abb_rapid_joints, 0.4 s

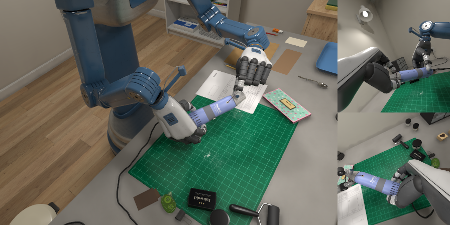R joints 7 14 14 119 37 -103 57, 620 -287 146, -2 74 -67, 73 -45 -52, 52, tips 19 29 176, 30 101 178, 6 105 178, -18 102 173, -39 101 155. L joints 27 15 -35 94 92 -41 -48, 703 -151 208, 10 -76 -64, -34 58 -74, 21, tips 21 -37 177, 21 -97 179, 9 -62 106, -14 -57 94, -30 -56 85. Torso joints 413. Camera 915 -779 807, -45 51 -73, 80 59 -8
T_ROB_R: MoveAbsJ [7.0,14.0,13.7,118.9,37.1,-102.9,57.2], vmax, fine, tool0;
T_ROB_R: g_MoveTo 52.3;
T_ROB_R: Set_thumb [18.5,29.5,176.1];
T_ROB_R: Set_index [29.6,101.5,178.4];
T_ROB_R: Set_middle [5.6,104.7,177.8];
T_ROB_R: Set_ring [-17.9,101.5,172.7];
T_ROB_R: Set_little [-39.4,100.6,155.0];
T_ROB_L: MoveAbsJ [26.9,14.8,-35.2,93.6,91.6,-41.5,-47.9], vmax, fine, tool0;
T_ROB_L: g_MoveTo 20.6;
T_ROB_L: Set_thumb [20.7,-37.4,176.6];
T_ROB_L: Set_index [21.5,-96.7,178.7];
T_ROB_L: Set_middle [8.9,-62.0,105.7];
T_ROB_L: Set_ring [-14.4,-57.2,94.0];
T_ROB_L: Set_little [-30.2,-55.6,84.9];
Set_torso [412.9];

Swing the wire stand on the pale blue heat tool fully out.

T_ROB_R: MoveAbsJ [7.1,13.9,13.7,118.9,37.0,-102.9,57.4], vmax, fine, tool0;
T_ROB_R: g_MoveTo 37.6;
T_ROB_R: Set_thumb [22.5,67.5,166.1];
T_ROB_R: Set_index [28.9,79.3,172.9];
T_ROB_R: Set_middle [6.0,92.7,174.8];
T_ROB_R: Set_ring [-17.3,94.8,171.0];
T_ROB_R: Set_little [-39.4,100.4,155.0];
T_ROB_L: MoveAbsJ [25.3,15.4,-36.4,97.4,88.7,-40.0,-44.6], vmax, fine, tool0;
T_ROB_L: g_MoveTo 16.6;
T_ROB_L: Set_thumb [21.7,-40.3,176.7];
T_ROB_L: Set_index [21.5,-94.4,177.6];
T_ROB_L: Set_middle [8.8,-62.2,105.7];
T_ROB_L: Set_ring [-14.4,-57.2,94.2];
T_ROB_L: Set_little [-30.3,-55.8,84.2];
